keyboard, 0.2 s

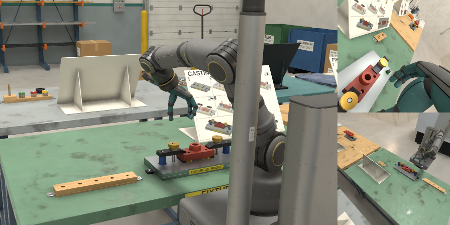R 47 386 1301, 0 100 0, 90 0 44, 55, tips 12 6 105, 20 73 106, 6 73 106. Base. Camera 578, 1 28 96, 100 -2 0

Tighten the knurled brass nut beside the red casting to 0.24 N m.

esc
